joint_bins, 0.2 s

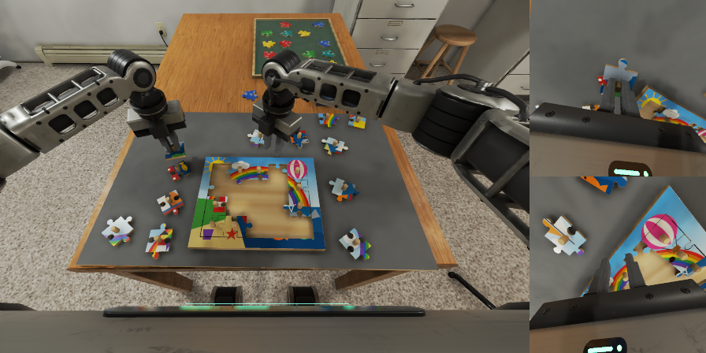R joints 70 12 -84 68 -104 84 -82, 489 -22 70, -6 6 -100, -66 -75 0, 26. L joints 55 41 -61 87 64 -93 55, 486 243 79, 0 0 -100, 29 -96 0, 10. Torso joints 375. Base. Head 0 57. Camera 110 0 515, 54 0 -84, 0 -100 0

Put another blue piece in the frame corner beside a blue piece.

121 141 142 128 124 127 174 61 124 123 125 147 123 124 146 1 128 128 128 128 128 128
